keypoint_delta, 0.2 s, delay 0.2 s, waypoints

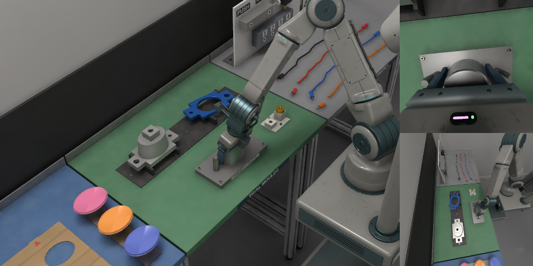R 21 1272 1245, -20 96 19, 68 -1 73, 90. Base. Camera 1307, -4 69 72, 100 6 0

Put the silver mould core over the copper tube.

R501502501491499490504502506 B500500500
